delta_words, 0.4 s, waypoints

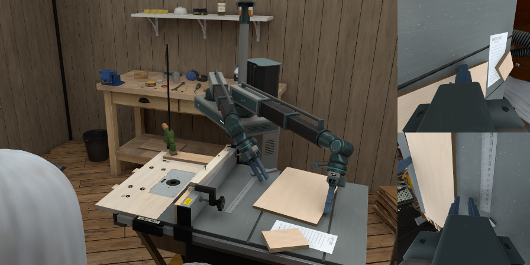R 271 774 1493, 50 80 -34, -64 60 48, 20. L 465 781 1250, -29 83 -49, -41 -56 -72, 0. Camera 799, 0 36 93, 100 0 0

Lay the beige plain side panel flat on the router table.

R right 0 L left 27 away 12 cw 4 open 2
